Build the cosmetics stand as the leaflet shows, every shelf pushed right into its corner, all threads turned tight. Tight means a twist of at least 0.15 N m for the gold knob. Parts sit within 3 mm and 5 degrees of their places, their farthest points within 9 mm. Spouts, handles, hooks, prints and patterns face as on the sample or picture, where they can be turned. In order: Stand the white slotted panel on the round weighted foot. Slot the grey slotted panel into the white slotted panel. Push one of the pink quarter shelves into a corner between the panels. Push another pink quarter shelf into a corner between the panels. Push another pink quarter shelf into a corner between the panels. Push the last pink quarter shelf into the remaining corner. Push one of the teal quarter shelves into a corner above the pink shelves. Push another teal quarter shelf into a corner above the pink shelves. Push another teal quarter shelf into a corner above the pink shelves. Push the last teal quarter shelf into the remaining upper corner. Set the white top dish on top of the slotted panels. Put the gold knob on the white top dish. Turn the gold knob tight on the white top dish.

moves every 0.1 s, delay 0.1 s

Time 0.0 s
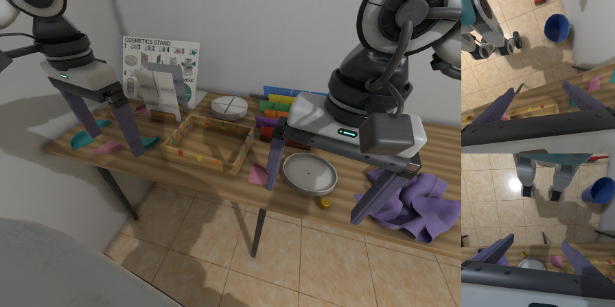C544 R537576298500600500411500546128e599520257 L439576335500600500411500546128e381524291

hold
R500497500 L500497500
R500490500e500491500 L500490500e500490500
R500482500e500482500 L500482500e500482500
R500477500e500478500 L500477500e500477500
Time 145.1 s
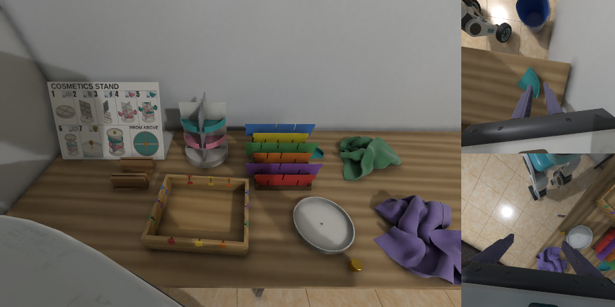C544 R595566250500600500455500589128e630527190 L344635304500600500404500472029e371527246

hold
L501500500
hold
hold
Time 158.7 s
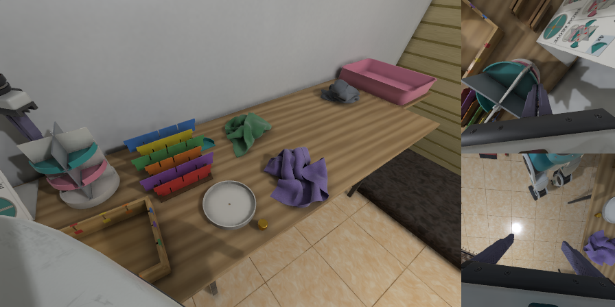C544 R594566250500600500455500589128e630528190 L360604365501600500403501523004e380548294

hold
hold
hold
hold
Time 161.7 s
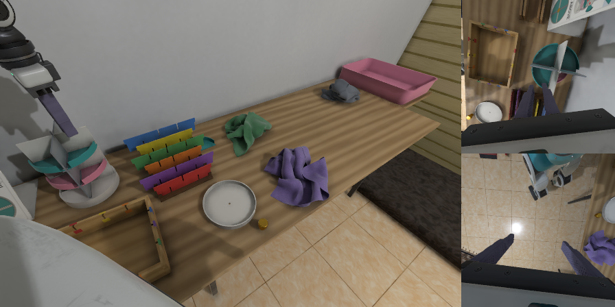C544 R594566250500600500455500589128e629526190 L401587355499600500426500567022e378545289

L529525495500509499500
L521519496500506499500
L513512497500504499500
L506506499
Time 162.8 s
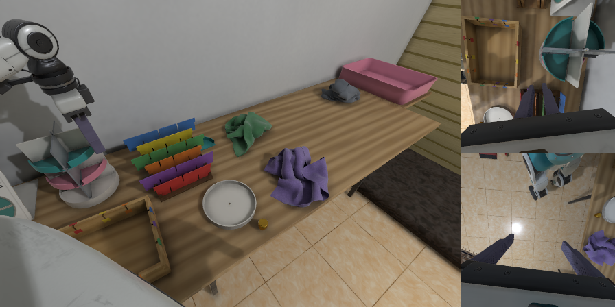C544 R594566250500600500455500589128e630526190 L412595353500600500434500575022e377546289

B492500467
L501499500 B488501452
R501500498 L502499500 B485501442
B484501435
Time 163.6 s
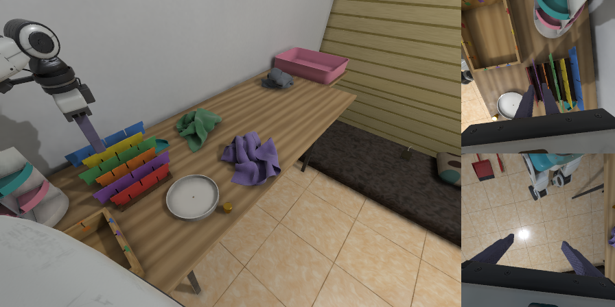C544 R595566250500600500455500589128e629527189 L412595353500600500434500575022e378545289

B491500461
L500501500 B494500477
R500500501 L499501500 B500500492
R499500502 L498500499 B510500500
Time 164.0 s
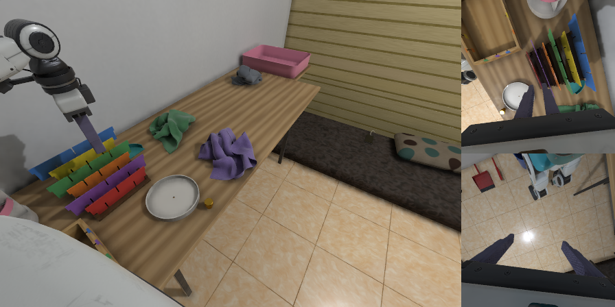C544 R595566250500600500455500589128e629527189 L412595353500600500434500576022e377545289

B524500502
R501501502 L501501502 B539500501
L501501502499499500500 B550500500
L501501502 B556500500
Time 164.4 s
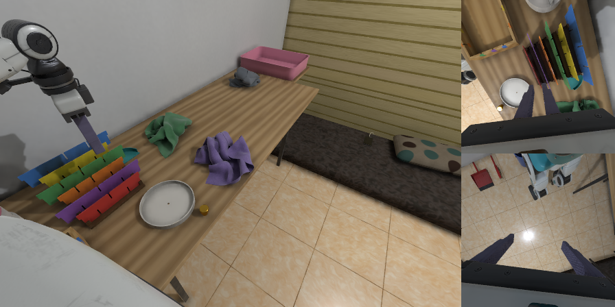C543 R595565250500600500455500589128e630527190 L412595353500600500434500576022e378546289

L500500501500500500500 B557500501
L500500500 B554500501
B547500500
B537500500
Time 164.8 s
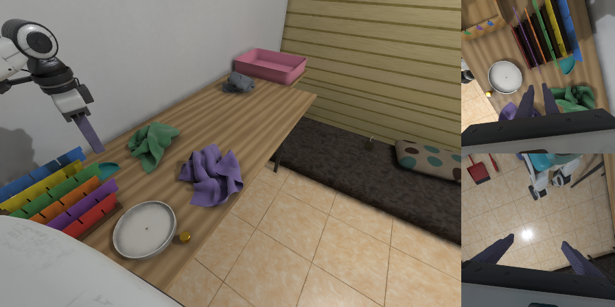C544 R594566250500600500455500589128e629526189 L411596353500600500434501575022e377545288

B524500500
hold
hold
hold
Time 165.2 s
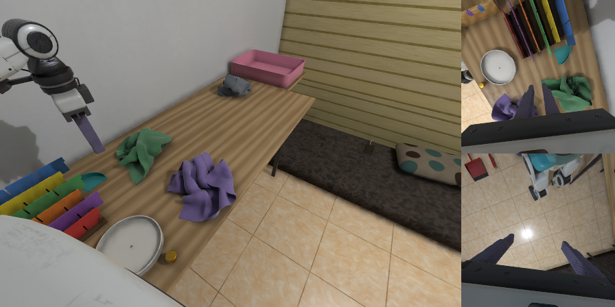C544 R594566250500600500455500589128e629526189 L411596353500600499434501575022e377545288

hold
hold
hold
hold
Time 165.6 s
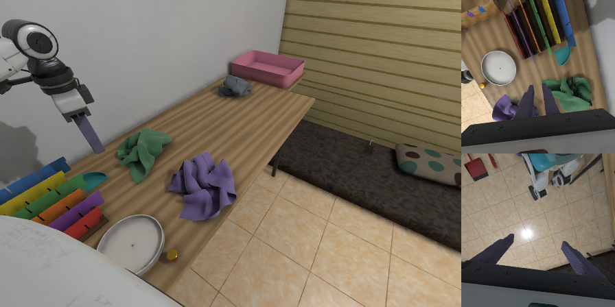C544 R594566250500600500455500589128e629526190 L412596353500600500434500575022e377546288

L499501501500497500500
L497503503500493500500
L494505506500486500500
L492507508500480500500
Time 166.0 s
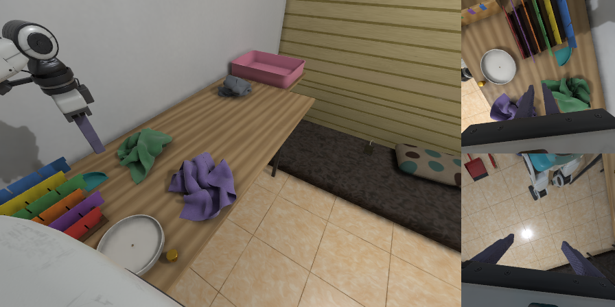C544 R594566250500600500455500589128e629526190 L411596354500600500430500572022e377546289

L490509510500475500500
L488511511500471500500
L487512512500469500500
L487512511500469500500
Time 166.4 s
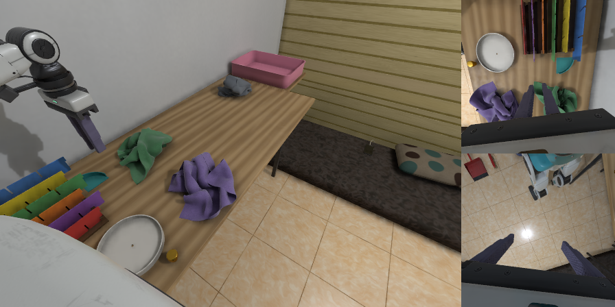C544 R594566250500600500455500589128e629526190 L407600358501600500409501541022e378545290

L487511511501469500500
L486511511501469500500
L486511510500469501500
L486511510500469501503
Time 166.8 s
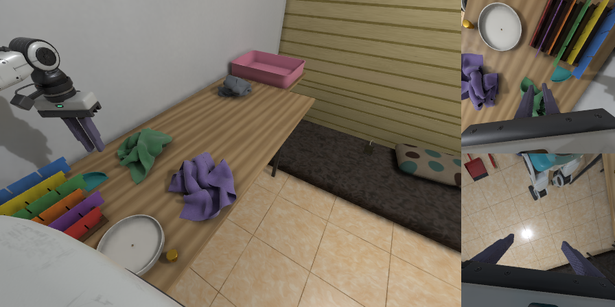C544 R594566250500600500455500589128e630526190 L401605363501600500400501494022e379544291

L485511509500469500500
L484511508500469500500
L483511508501469500500
L483510507501469500500
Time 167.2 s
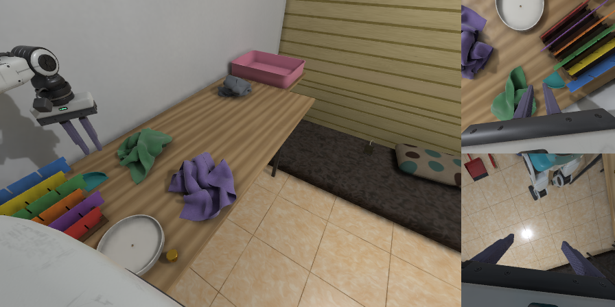C544 R594566250500600500455500589128e630526190 L394610367500600500414500448025e380541293

L484510506500469500500
L483509506500469500500
L482509505500469500500
L482509505500469500500
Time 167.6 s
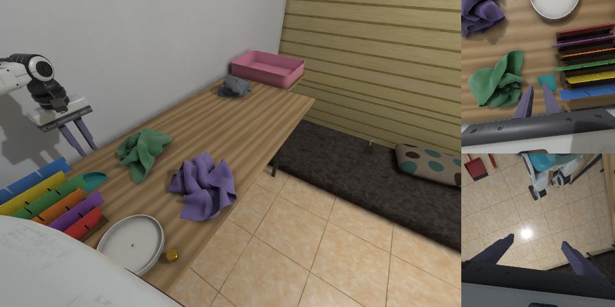C544 R594566250500600500455500589128e629526190 L386615370501600500448500415025e381540295

L482509505500469501500
L482508504500470501500
L484507503500473500500
L486507503501478500500
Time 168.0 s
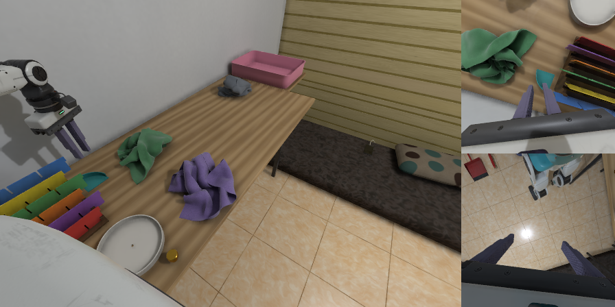C544 R594566250500600500455500589128e629526190 L378619372500600500493500400025e383537298

L491505503501485500500
L494503501500491500500
L497500501500496500500
hold
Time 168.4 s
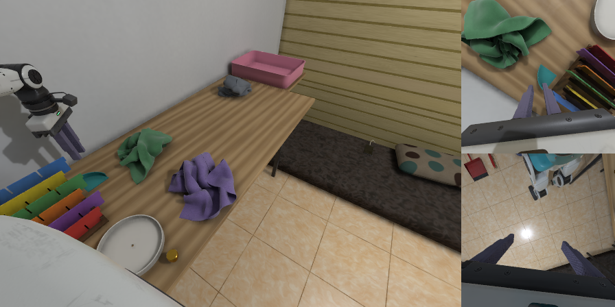C544 R594566250500600500455500589128e630526190 L374621373501600500519500402025e385536300

hold
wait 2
R500502500 L501503500
R500509500e500509500 L500510500e501505501
R500518500e500517500 L500517500e501514501
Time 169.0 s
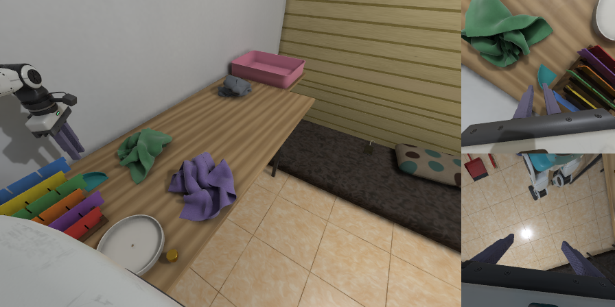C544 R594566250500600500455500589128e630527190 L374621373501600500519500402025e385536300

R500522500e500521499 L500521500e501519501
R500521500e500521500 L500521500e500520500
R500516500e500519501 L500516501e499520499
R500508500e500510501 L500508500e500512499
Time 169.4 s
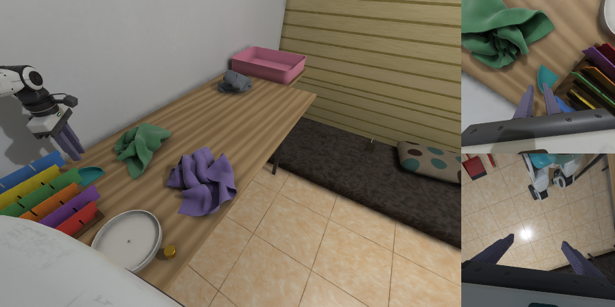C544 R594567250500600500455500589128e630527189 L374622373501600500519500402025e385536301

hold
hold
hold
hold
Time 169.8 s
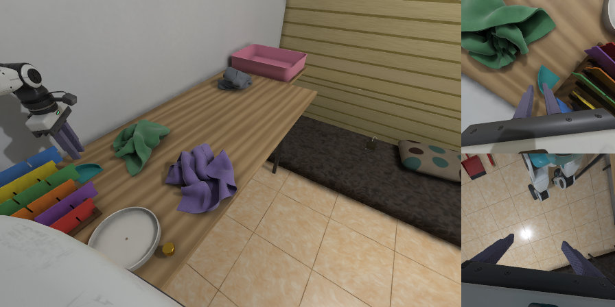C544 R594565250500600500455500589128e629526190 L374621373501600500519500402025e385535301

L500504500
L500508499500499501500
L500515499
L501520500
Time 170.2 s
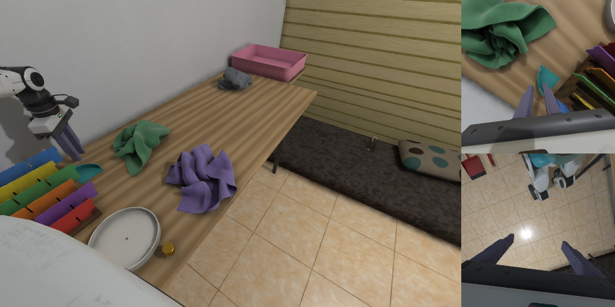C544 R594566250500600500455500589128e629526190 L374623373500600500520500402025e385536301

L500520500e508496510
L500517500e508495509
L500512501e506499508
L499509500e505499505
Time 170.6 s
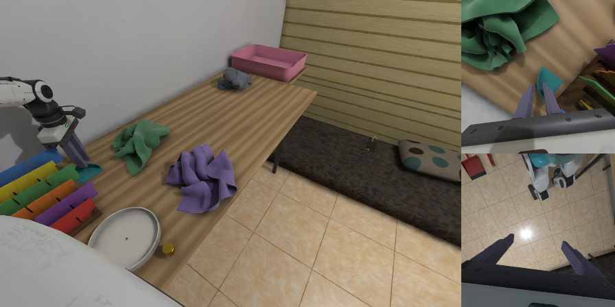C544 R594566250500600500455500589128e629526190 L374631373500600500520500402025e388534304

Le503498503
hold
L501500500
L500500500500500500475
L500500500
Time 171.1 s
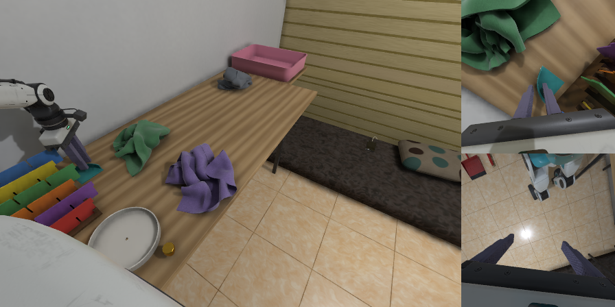C544 R594566250500600500455500589128e629526190 L374633373500600500520500402025e389534306

hold
hold
hold
hold
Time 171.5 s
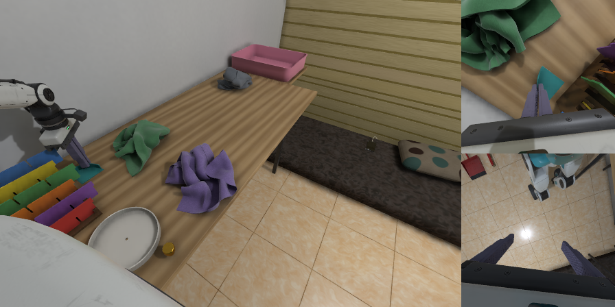C544 R594566250500600500455500589128e629526190 L374633373500600500520500402004e389534306

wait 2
R500497500 L500498500
R500491500e500491500 L500491500e500492500
R500483500e500483500 L500483500e500484500
R500479500e500480501 L500478500e499480499
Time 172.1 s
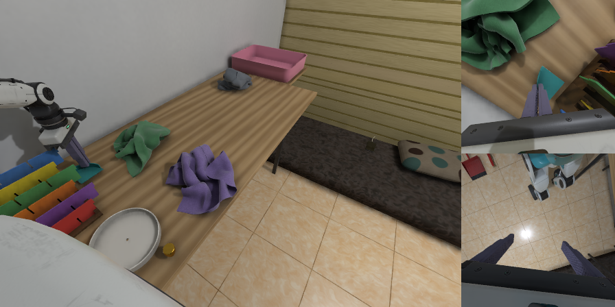C544 R594565250500600500455500589128e629527190 L374632373500600500520500402004e389535306

R500479500e500480501 L500479499e499481499
R500484500e500482499 L500483499e500482501
R500492500e500489498 L500492500e502488502
Le502496503
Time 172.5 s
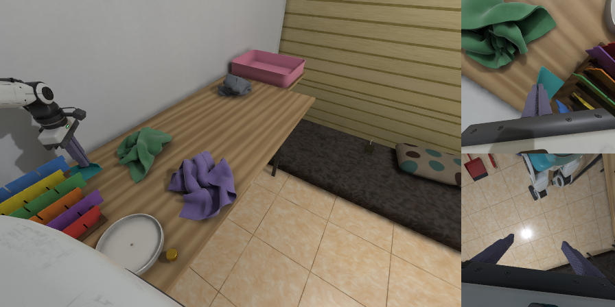C544 R594565250500600500455500589128e629527190 L374632373500600500520500402004e389535306

hold
hold
hold
hold
hold
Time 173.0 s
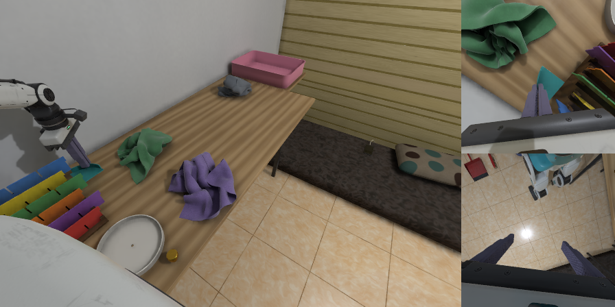C544 R594566250500600500455500589128e629526190 L374633373500600500520500402004e390534306

Le502497502
hold
L501497501e504494504
L501494504
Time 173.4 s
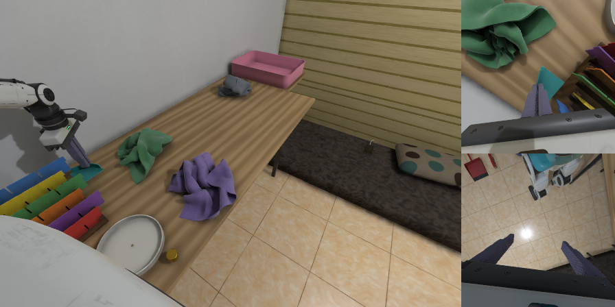C544 R594566250500600500455500589128e629526190 L374633373500600500520500402004e390533307

L503487509
L504479514
L505468520
L504459521499501500500
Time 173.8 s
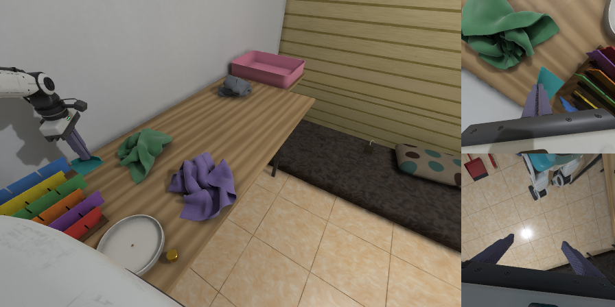C544 R594566250500600500455500589128e630526190 L375626378500600500520500402004e393531309

L499454518
L492452509
L484453496
L475460482500501501500
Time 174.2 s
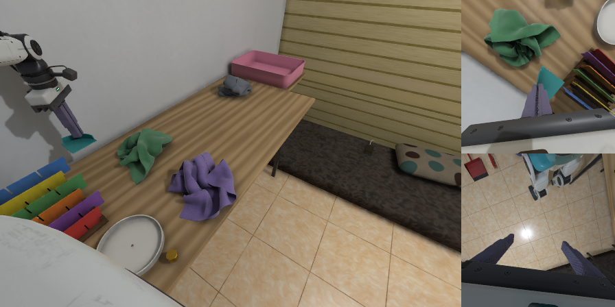C544 R594566250500600500455500589128e629526189 L373605383500600500519500402004e399528314

L471470473e477483473
L473481470e476489472
L476488471e478495472
L478492472e480499474
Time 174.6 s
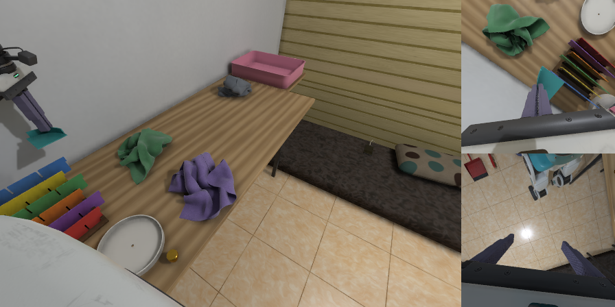C544 R594566250500600500455500589128e629526190 L362593372499600500518500402004e390521304

L479493473e483499475
L480493474500501500500e486497477
L478494472e489493477
L473493465e490488474
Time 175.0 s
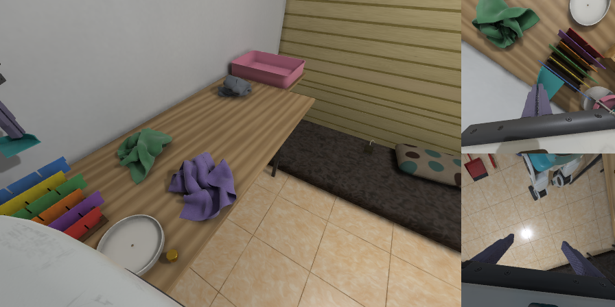C544 R594566250500600500455500589128e629526190 L352590361499600500517501401004e382520292

L469492459e491486472
L468492456e492487473
L467493456499500500500e494490475
L467493457499501500500e495493478
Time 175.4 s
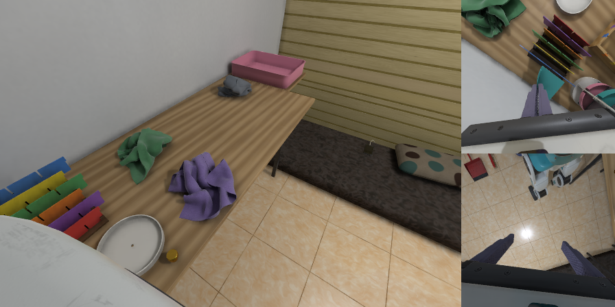C544 R594566250500600500455500589128e629526190 L339587343500600501517501401004e378515280

L467492458e496496481
L468492458e497497483
L468493458
L468495458
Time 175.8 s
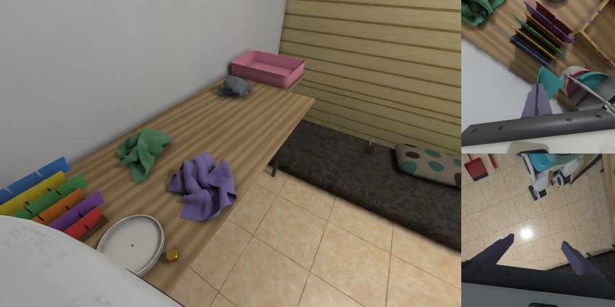C544 R594566250500600500455500589128e629526190 L324584324500600501516501401004e376513270

L469502459499501501500
L473514461
L479525467
L487532479
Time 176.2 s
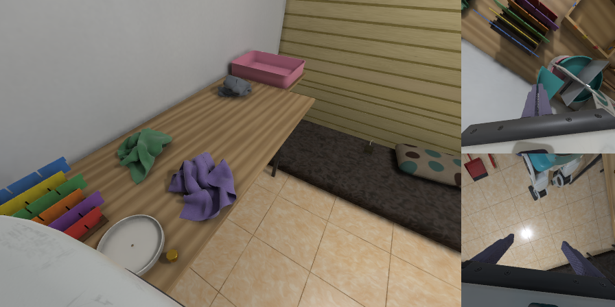C544 R594566250500600500455500589128e629526190 L311588307500600500515500401004e374516264

L495532489
L500523495
R501500500 L500512498
L500505499
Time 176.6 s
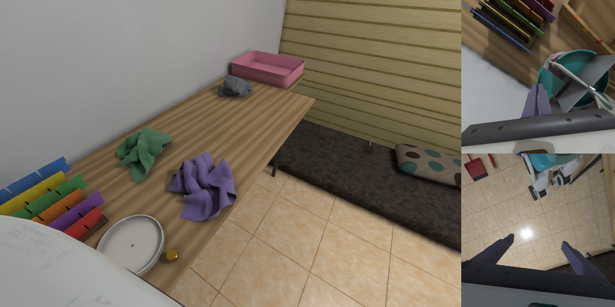C544 R594566250500600500455500589128e629526190 L309599302499600500515500401004e372522260

hold
hold
L500499500
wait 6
L499499499
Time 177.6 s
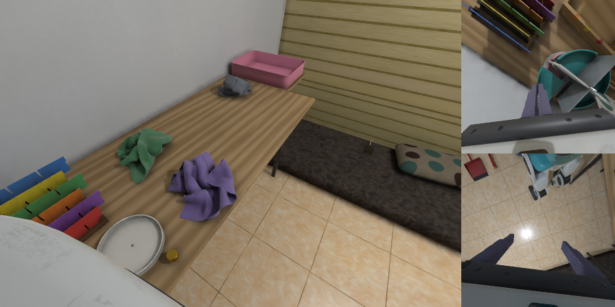C544 R595566250500600500455500589128e629526190 L309600302499600500515500401004e371522260

hold
L500500500
hold
L501501498
L501502490499500499500
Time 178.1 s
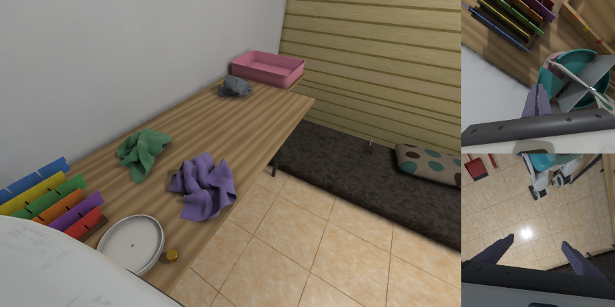C544 R595566250500600500455500589128e629526190 L309600302499600500515500401004e371522260

L501502485
L502502488
L501502493501500500500
R500500500 L501503496503500500500e501496490
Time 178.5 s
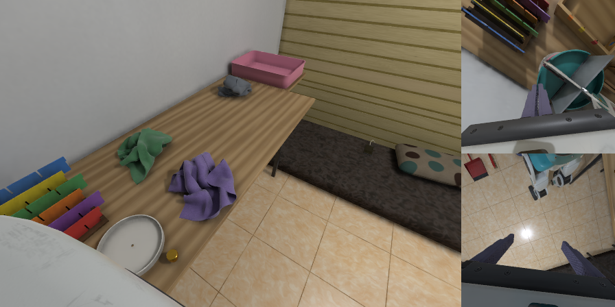C544 R595566250500600500455500589128e629526190 L309601297500600499515499401004e371521257

L501504497504500501500
L500502498
L500501498501500500500
L501501496
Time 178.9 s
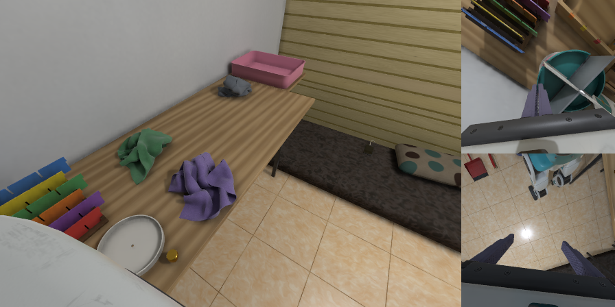C544 R594566250500600500455500589128e629526190 L310602296499600504515504401004e372520252

L501501493501500500500
L501502491
L500502491501499500500
L500503490
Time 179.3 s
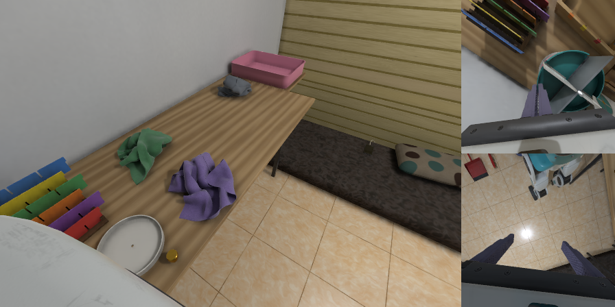C544 R594566250500600500455500589128e629526189 L310602294499600506515506401004e372520249

L500504490
L500504491
L499504493497500499500
L499504498496500499500
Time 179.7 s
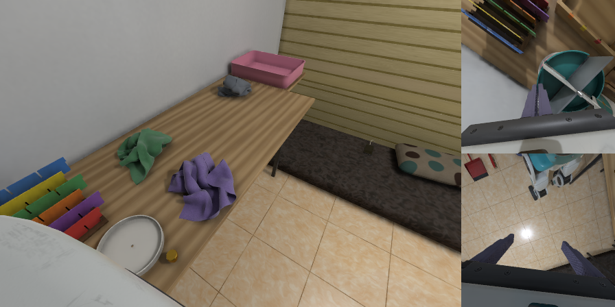C544 R594566250500600500455500589128e629526189 L310601293498600508515508402004e372519247

L499504502495500499500
L500503502494500499500
L500501501494500499500
hold
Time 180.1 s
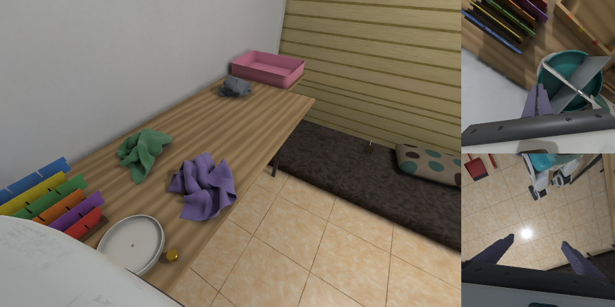C544 R594566250500600500455500589128e629526189 L310602294500600502515502401004e372520252

hold
hold
L501502496503500501500
L502504493507500501500
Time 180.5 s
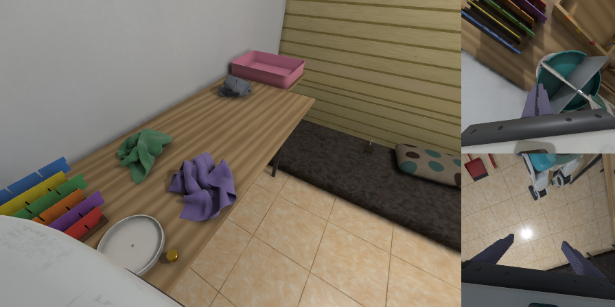C544 R594566250500600500455500589128e629526189 L310602294500600500516500401004e372520254

L503504490505499500500
L504504490
L503506491
L502506493
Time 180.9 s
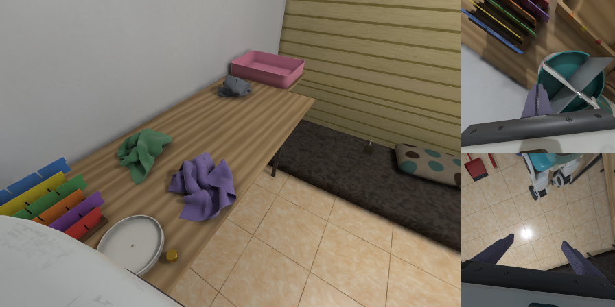C544 R594566250500600500455500589128e629526189 L310602293498600508516508402004e372519246

L501505496
L499505500496500498500
L499503501493500498500
L499502501492500498500
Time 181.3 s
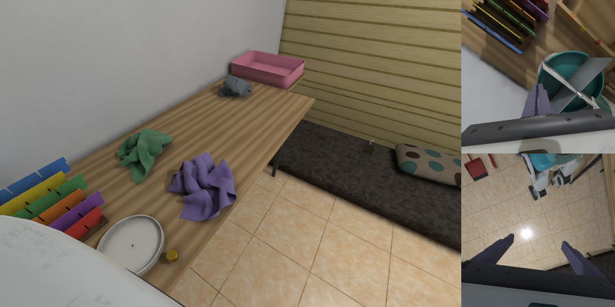C544 R594566250500600500455500589128e629526190 L310602294499600506516507401004e372520248

L499501500495500499500
hold
hold
L500500499499500500518
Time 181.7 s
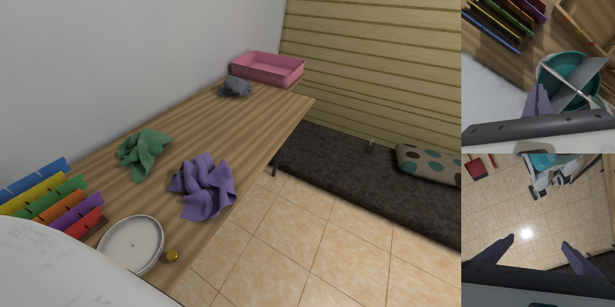C544 R594566250500600500455500589128e629526189 L310602294501600499516499401004e372521254

hold
L499499500
hold
L500500500
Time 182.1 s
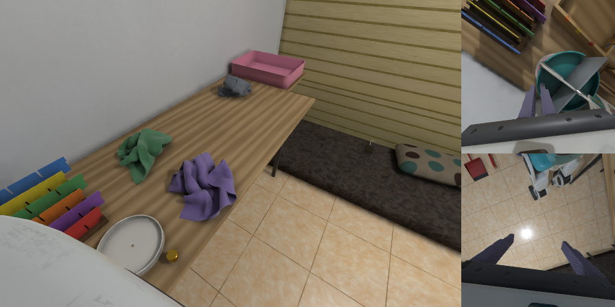C544 R594566250500600500455500589128e629526189 L310602294501600499516499401021e372521254

hold
hold
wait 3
L500495500500501500500
L501488501500503500500
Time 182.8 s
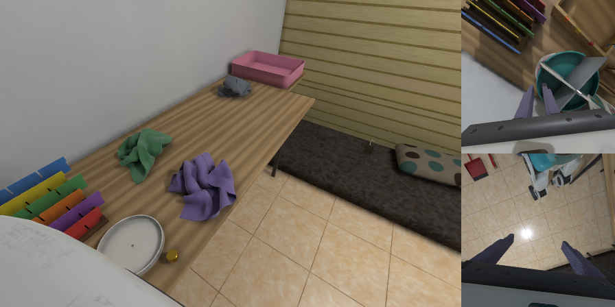C544 R594566250500600500455500589128e629526189 L310602294501600498516498401022e372521254

L504480504500506500500
L509475508500509500503
L521478517500515500500e507480496
L533485525501520500504e508478494
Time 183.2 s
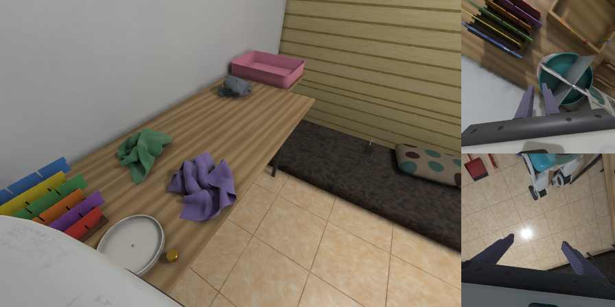C544 R595566250500600500455500589128e629526189 L313592297500600498504498400022e373517254

L542495522501521500500e508481486
L547504515500522500500
L550510509500523499500
L551514505500523499503
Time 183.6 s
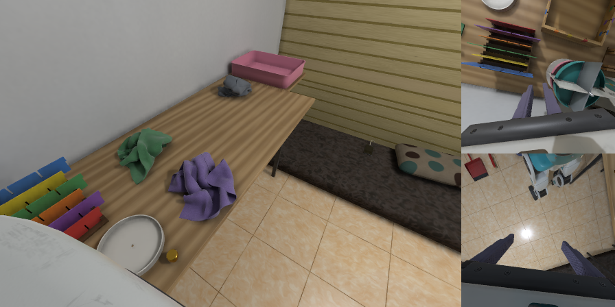C544 R594566250500600500455500589128e629526190 L332591305499600498471498404026e376508248

L551516504501522499500
L551516504500522499500
L550518504500523499500
L549521504500523499500
